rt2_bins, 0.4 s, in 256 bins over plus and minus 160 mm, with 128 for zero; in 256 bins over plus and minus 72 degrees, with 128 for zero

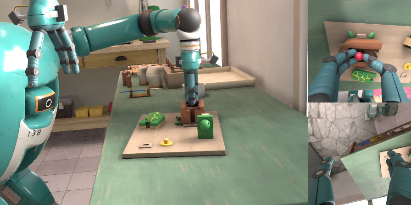R 357 -256 1019, 0 0 -100, 0 100 0, 126, tips 0 -75 146, 12 74 147, -12 74 147. L 557 161 862, -1 0 -100, 18 -98 0, 12, tips 0 15 145, 12 -15 146, -12 -12 146. Base. Camera 779 -933 1122, -29 93 -23, 96 28 -8

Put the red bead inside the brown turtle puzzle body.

0 128 128 128 128 128 128 0 128 128 128 128 128 128 128 128 128 128 129 126 128 128 128 255 128 128 128 128 128 128 128 128 128 128 128 128
